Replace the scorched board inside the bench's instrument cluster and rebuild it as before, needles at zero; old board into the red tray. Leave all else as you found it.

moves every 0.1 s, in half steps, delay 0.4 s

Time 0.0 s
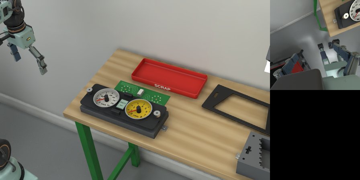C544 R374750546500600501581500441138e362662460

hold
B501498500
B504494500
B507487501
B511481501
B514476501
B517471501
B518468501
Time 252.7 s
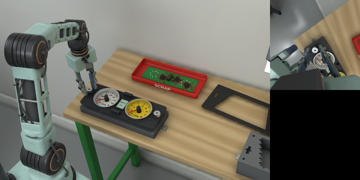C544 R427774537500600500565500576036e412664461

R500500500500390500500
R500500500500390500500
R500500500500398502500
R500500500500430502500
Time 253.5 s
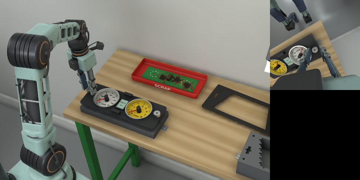C544 R427774537500600500422500562036e414664460

hold
hold
hold
R500500500500546500500
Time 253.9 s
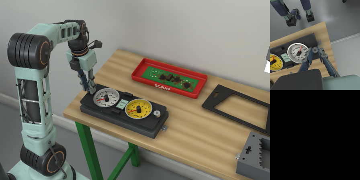C544 R427774537500600500416500554022e414664460

R500500500500594500500
R500500500500610500500
R498500502500608498500
R498500502500608498500
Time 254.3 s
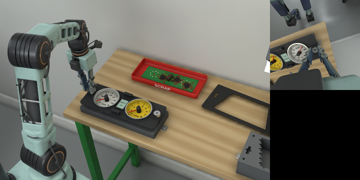C544 R427774537500600500424500565022e414664460

R498500502500610500500
R498500502500610500500
R498500502500612500500
R498500502500612500500
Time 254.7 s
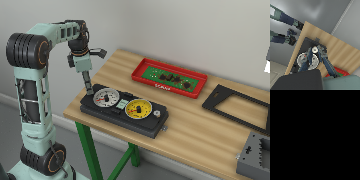C544 R427774537500600500487500599022e413664460

R498500502500610498500
R500500502500610498500
R500500502500608500500
R500500502500608500500
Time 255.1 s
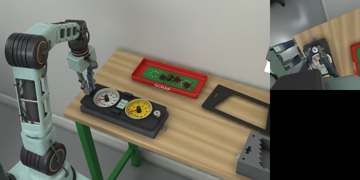C544 R427774537500600500573500569022e412664461

R500500502500610498500
R500500502500610498500
R500500502500610498500
R500500502500612498500
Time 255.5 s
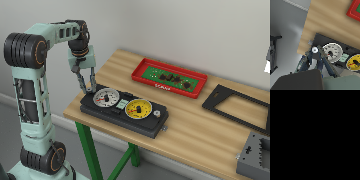C544 R427774537499600500600501503022e411664461

R500500502500610498500
R500500502500610498500
R500500502500610498500
R500500502500610498500
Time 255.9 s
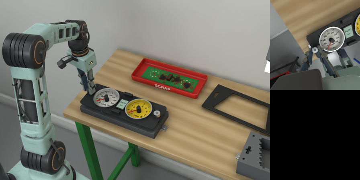C544 R427774537499600500561501421022e410663461

R500500502500610500500
R500500502500610500500
R500500502500610500500
R500500502500610500500
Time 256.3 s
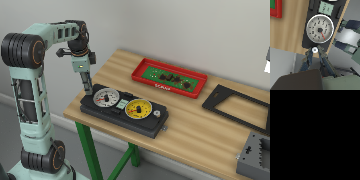C544 R427774537500600500492500400022e410663461

R500500502500604500500
R500500500500568500500
R500500500500530500514
R500500500500512500500
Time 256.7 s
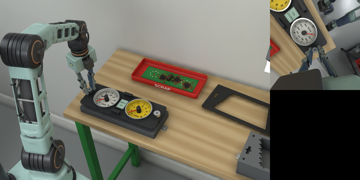C544 R427775537500600500415500447022e409663461

R500500500500498500500
R500500500500456500500
R500500500500412500500
R500500500500394500500
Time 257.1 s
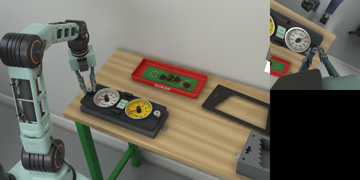C544 R427775537500600500403500478022e408663461

R500500500500390500500
R500500500500390500500
R500500500500390500500
R500500500498390500500
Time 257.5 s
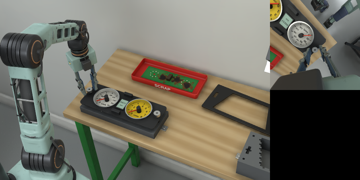C544 R427775537500600500428500431036e409663461

R500500500498388500500
R500500500500390502500
R500500500500390502500
R500500500500390500500
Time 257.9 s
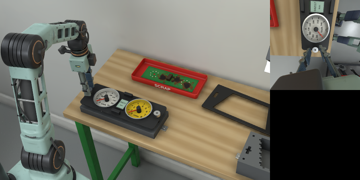C544 R427774537500600500492500400036e409663461

R500500500500390500500
R500500500500390500500
R500500500500390500500
R500500500500390502500
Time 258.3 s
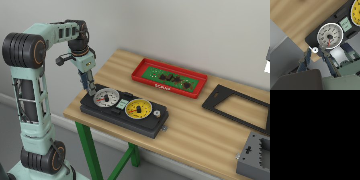C544 R427775537500600500576500435036e410664461

R500500500500392502500
R500500500500390500500
R500500500500390500500
R500500500500390500500
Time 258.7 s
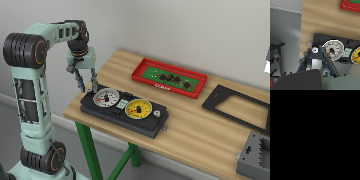C544 R427774537500600500600500503036e411664461

R502500500500390500500
R500500500500390500500
R500500500500390500500
R500500500500390500500
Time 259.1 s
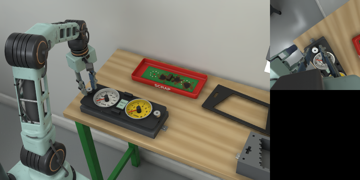C544 R427774537500600500565500576036e412664461

R500500500500388500500
R500500500500390500500
R500500500500398502500
R500500500500432502500
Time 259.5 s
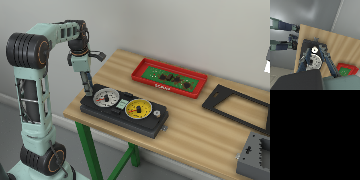C544 R427774537500600500488500599036e413664461

R500500500500470500476
R500500500500488500500
R500500500500494500500
hold
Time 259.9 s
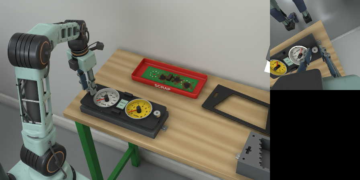C544 R427775537500600500422500562036e414664461

hold
hold
hold
R498500500500546500500
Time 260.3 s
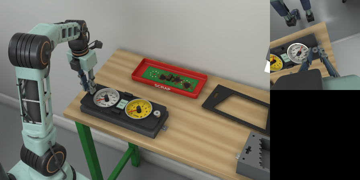C544 R427775537500600500416500554023e414664460

R498500500500592498500
R498500500500610498500
R498500500500610500500
R498500502500610500500
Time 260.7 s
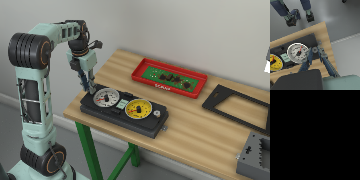C544 R427775537500600500418500558022e414664461

R498500502500612500500
R498500502500610500500
R498500502500610500500
R498500502500610500500
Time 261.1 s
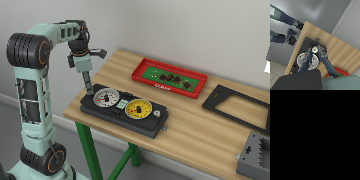C544 R428775537500600500487500599022e413664461

R498500502500610498500
R498500504500610498500
R499500504500610500500
R499500504502610500500
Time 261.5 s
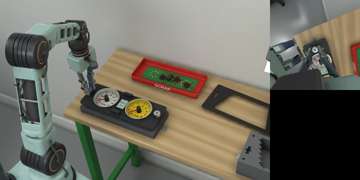C544 R428775537500600500565500576022e412664461

R499500504500610498500
R499500504500612498500
R499500504502610498500
R500500502502610498500
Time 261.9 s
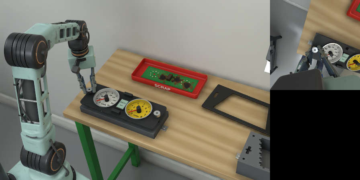C544 R427775537500600500600500503022e411664461

R500500502500612498500
R500500502500610498500
R502500502500610498500
R502500502500608498500
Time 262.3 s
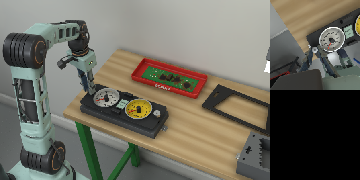C544 R427775537500600500561500421022e410664461

R502500502500610498500
R500500502500612498500
R500500502500610500500
R500500500500610500500
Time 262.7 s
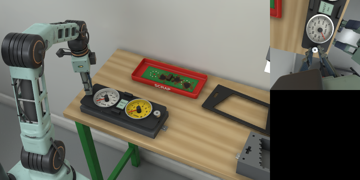C544 R427775537500600500492500400022e410664461

R500500500500602498500
R500500500500568498500
R500500500500530500514
R500500500500512500500
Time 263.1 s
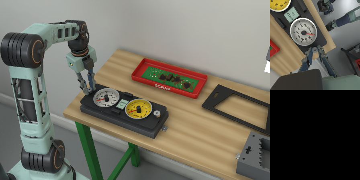C544 R427775537500600500415500448022e409664462

R500500500500498498500
R500500500500456498500
R500500500500412500500
R500500500500392500500
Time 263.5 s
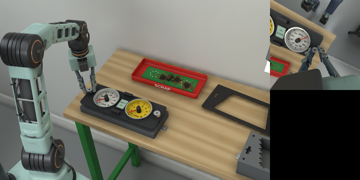C544 R427775537499600500403499478028e409664462

R500500500500392500500
R500500500500390500500
R502500500500390500500
R500500500500390502500
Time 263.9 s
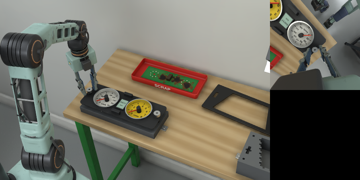C544 R427775537500600500421500439036e409664462

R500500500498390502500
R500500500500390500500
R500500500500392500500
R500500498500390500500
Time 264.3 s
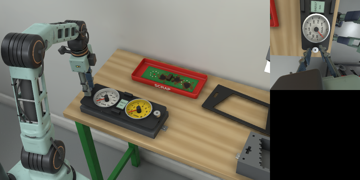C544 R427775537500600500503500400036e410664461

R500500500500390500500
R500500500500390500500
R500500500500392500500
R500500500500390502500
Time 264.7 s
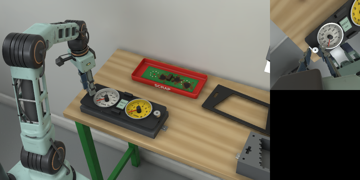C544 R427775537500600500576500435036e411664461

R500500500500390502500
R500500500500390500500
R500500500500388500500
R500500500500390500500
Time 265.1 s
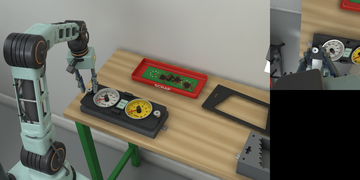C544 R427775537500600500600500503036e411664461

R500500500500390500500
R500500500500392500500
R500500500500390500500
R500500500500390500500
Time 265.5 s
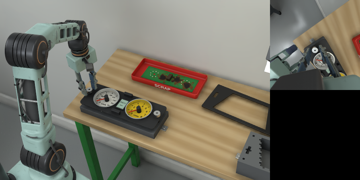C544 R427775537500600500565500576036e412664461

R500500500500388500500
R500500500500390500500
R500500500500398500500
R500500500500430500500
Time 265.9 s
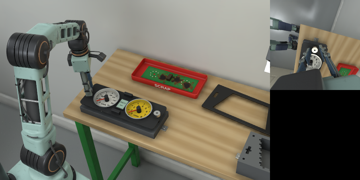C544 R427775537500600500488500599036e413664461

R500500500500470500476
R500500500500490500500
R500500500500496500500
R500500500500498500500
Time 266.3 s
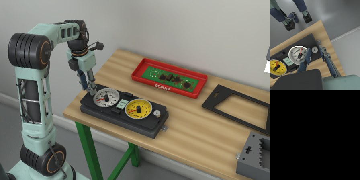C544 R427775537500600500422500562036e414664460

hold
hold
R500500500500546500500
R500500500500594500500
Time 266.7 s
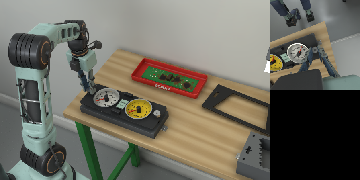C544 R427775537500600500416500555023e414664460

R500500500500608500500
R500500502500608500500
R498500502500610500500
R498500502500610498500
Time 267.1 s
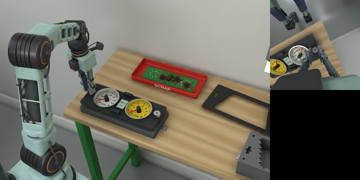C544 R427775537500600500432500573022e414664460

R498500502500610498500
R500500502500610500500
R500500502500610500500
R500500502500612500500
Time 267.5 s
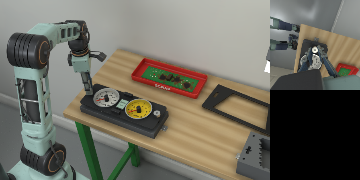C544 R427775537500600500508500600022e413664461

R500500502500610498500
R500500502500610498500
R500500502500610498500
R500500502500610498500
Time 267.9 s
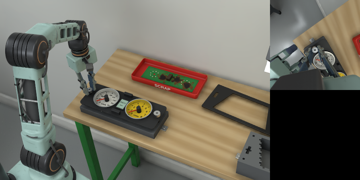C544 R427775537500600500585501552022e412664461

R500500502500610498500
R500500502500610498500
R500500502500612498500
R500500502500610498500
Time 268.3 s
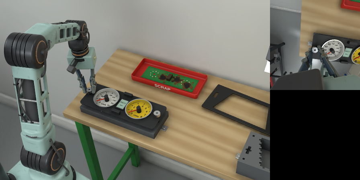C544 R427775537499600500598501482022e411664461

R500500502500610498500
R500500502500610498500
R500500502498610498500
R500500502498610498500
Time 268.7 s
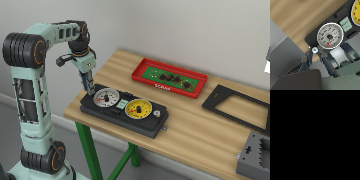C544 R427775537499600500543501410022e410664461

R500500502500610500500
R500500502500610500500
R500500502500610500500
R500500502500602498500
